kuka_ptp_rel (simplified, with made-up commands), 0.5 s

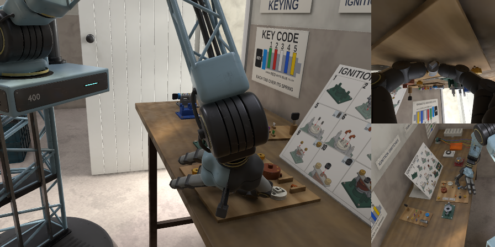R joints 1 52 -16 95 52 69 124, 703 25 17, -17 63 -76, -98 -17 8, 17, tips 0 -23 158, 30 125 157, 0 17 161, -30 125 157. Torso joints 469. Camera 887 -555 376, -44 83 -33, 88 48 3

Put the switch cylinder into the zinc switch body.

GRIP(0.2)
SET_thumb({thumb_x 0.0, thumb_y 3.7, thumb_z -2.0})
SET_index({index_x 0.0, index_y -11.1, index_z 8.6})
SET_middle({middle_x 0.0, middle_y -5.3, middle_z -3.4})
SET_ring({ring_x 0.0, ring_y -10.6, ring_z 8.8})
